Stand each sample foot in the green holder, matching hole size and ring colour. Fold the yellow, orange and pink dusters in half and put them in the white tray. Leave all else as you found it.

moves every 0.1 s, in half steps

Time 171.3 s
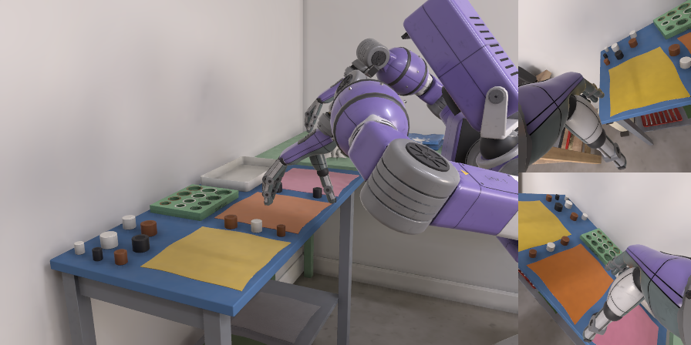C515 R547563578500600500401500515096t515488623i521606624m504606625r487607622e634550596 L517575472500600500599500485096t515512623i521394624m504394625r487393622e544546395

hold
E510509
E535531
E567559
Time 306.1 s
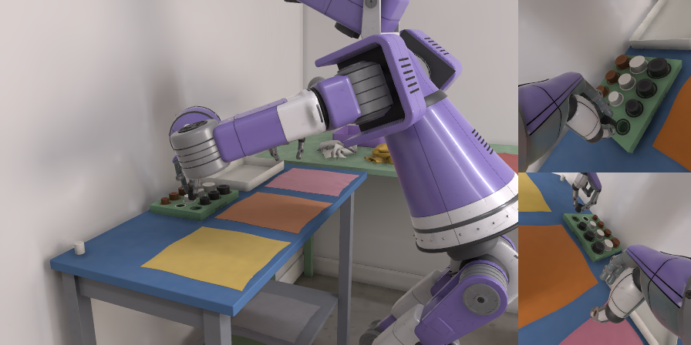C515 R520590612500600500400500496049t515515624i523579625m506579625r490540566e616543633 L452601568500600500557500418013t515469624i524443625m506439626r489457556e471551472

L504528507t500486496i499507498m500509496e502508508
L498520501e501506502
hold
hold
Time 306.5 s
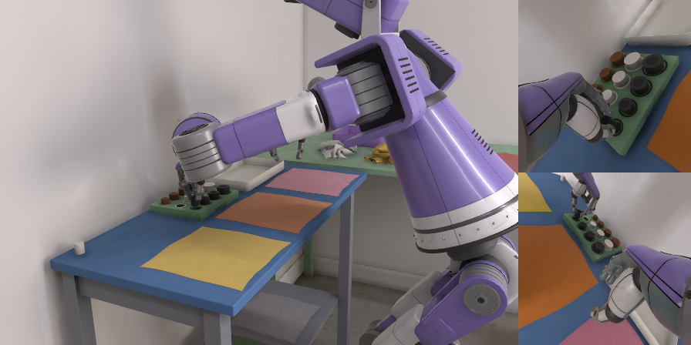C515 R520590612500600500400500496049t515515624i523579625m506579625r490540566e616543633 L453605569500600500557500418013t515469624i524443626m506439626r489457556e471552473

hold
hold
L500504500
L500508500
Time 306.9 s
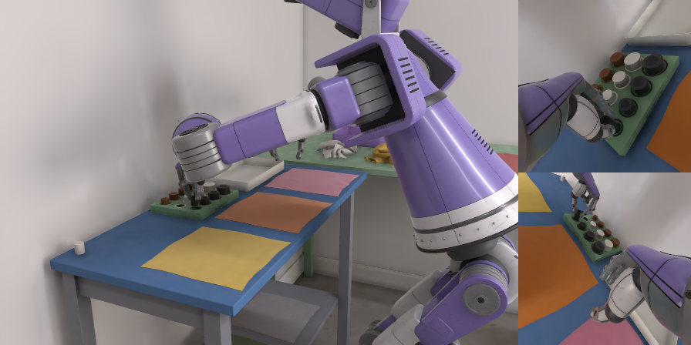C515 R520590612500600500400500496049t515514624i523579625m506579625r490540566e616543633 L453605569500600500557500418013t515469624i524443626m506439626r489457556e471552473

L500510500
L502512499
L502512499
L500512500
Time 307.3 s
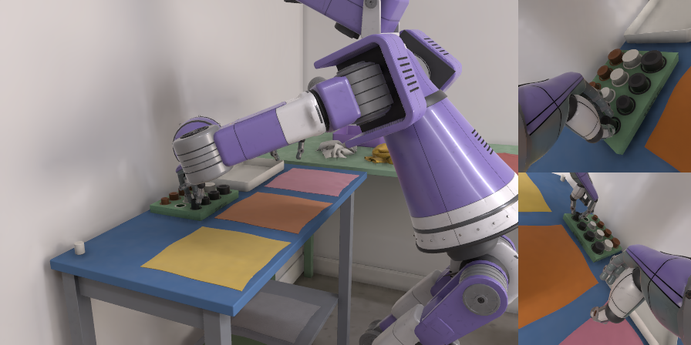C515 R520590612500600500400500496049t515515624i523579625m506579625r490540566e616543633 L453607568500600500557500418013t515469624i524443626m506439626r489457556e472553473

L500510500
L500500500
hold
hold
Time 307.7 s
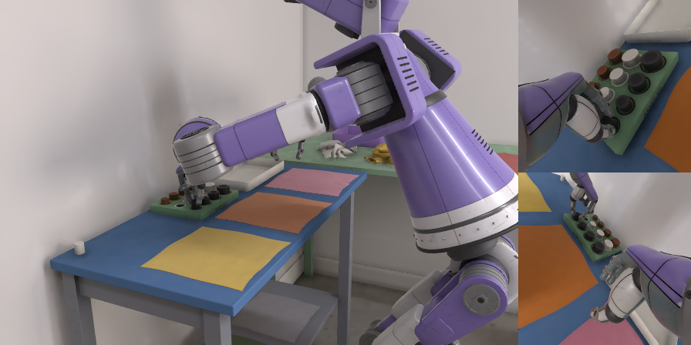C515 R520590612500600500400500496049t515514624i523579625m506579625r490540566e616543633 L453608569500600500557500418013t515470624i524444626m506439626r489457556e472554473

hold
hold
hold
hold
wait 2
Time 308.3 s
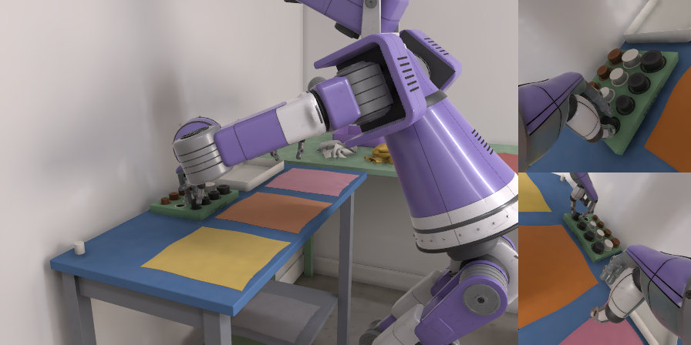C515 R520590612500600500400500496049t515515624i523579625m506579625r490540566e616543633 L453608569500600500557500418013t515470624i524443626m506439626r489457556e472554473

L501502502
L501506502
L500508500
L500508500
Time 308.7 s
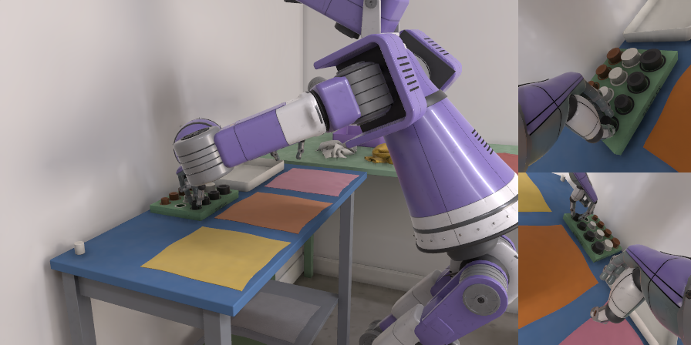C515 R520590612500600500400500496049t515514624i523579625m506579625r490540566e616543633 L453609569500600500557500418013t515470624i524444626m506439626r489457556e472554473

L500506500
L500506500
Lt499485496m500508497
L500504500
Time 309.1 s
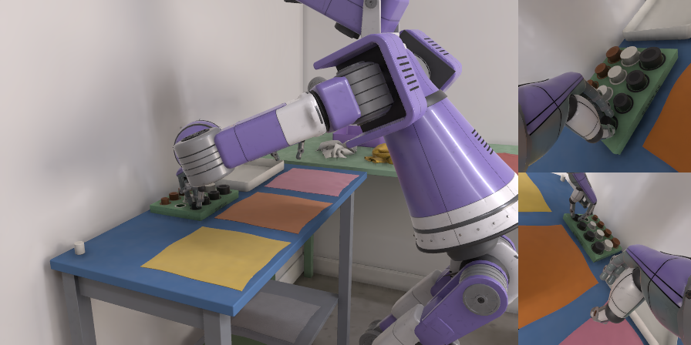C515 R520590612500600500400500496049t515514624i523579625m506579625r490540566e616543633 L453610569500600500557500418013t514470624i524444625m506439626r489457556e472555473

L500506500
L500506500
L500500500
hold
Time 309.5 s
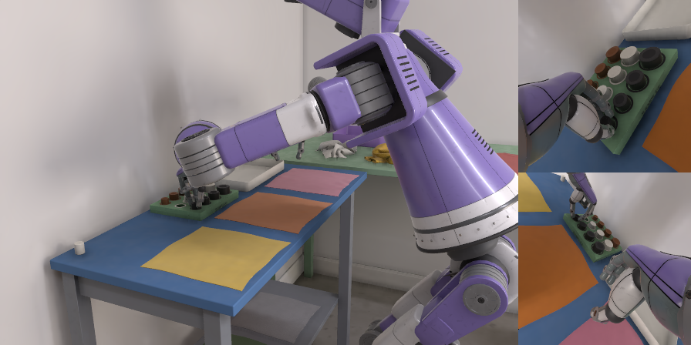C515 R520590612500600500400500496049t515514624i523579625m506579625r490540566e616543633 L453610569500600500557500418013t514470625i524444625m506439626r489457556e472555473

hold
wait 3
Lt501489496i499504498m500506497
Lt500496499i500501499m500502499
Lt500501500i500499500m500499500
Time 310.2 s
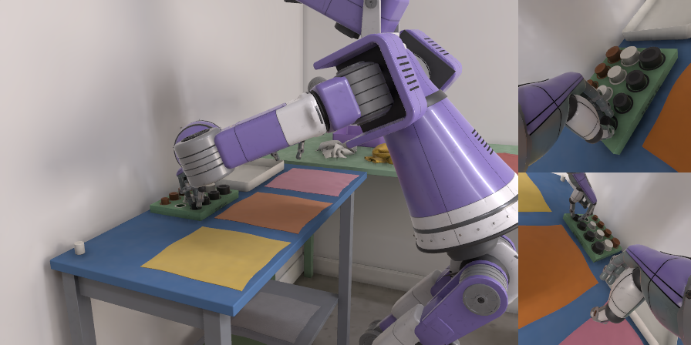C515 R520590612500600500400500496049t515515624i523579625m506579625r490540566e616543633 L453610569500600500557500418014t514470624i524443625m506438626r489457556e472555473

Lt500501500i500499500m500499500
Lt500502500i500498500m500498500
Lt500502500i500498500m500498500
Lt500505500i500493500m500494500r500501502
Lt501504500i500491500r500501505
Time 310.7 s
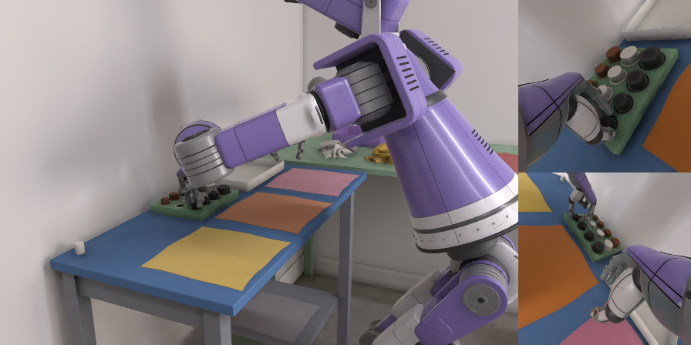C515 R520590612500600500400500496049t515514624i523579625m506579625r490540566e616543633 L453610569500600500557500418024t514475625i524438625m506434626r489458557e472555473

Lt501501500m500497499
Lr501501505
Lr501501505
Li499500500r501501505
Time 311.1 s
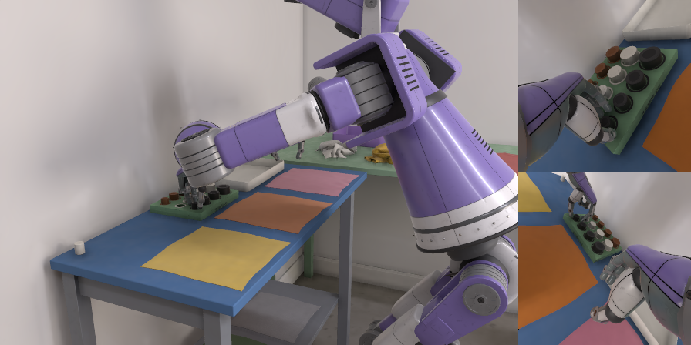C515 R520590612500600500400500496049t515514624i523579625m506579625r490540566e616543633 L453610569500600500557500418027t515475624i524432625m506432625r490459563e472555473

hold
hold
L500486500t500504500i500496500m500496500
L500470500
